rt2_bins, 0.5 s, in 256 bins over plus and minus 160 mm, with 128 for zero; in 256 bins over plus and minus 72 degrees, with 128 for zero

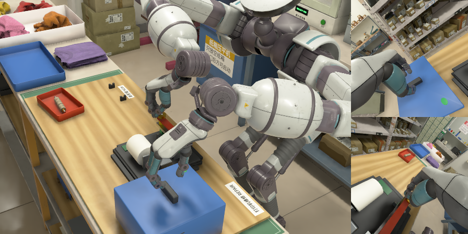R 677 68 986, 0 1 -100, 30 -95 -1, 0, tips 35 62 145, 32 71 154, 7 73 154. L 847 403 1047, 0 0 -100, -100 5 0, 42, tips 21 -26 153, 30 -89 154, 6 -89 154. Base. Camera 1302 1101 1815, -46 -68 -57, -84 54 3

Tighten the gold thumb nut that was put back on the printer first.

0 128 127 128 128 128 105 254 129 130 127 128 126 127 128 126 128 128 128 128 128 128 128 164 128 128 128 128 128 128 128 128 128 128 128 128
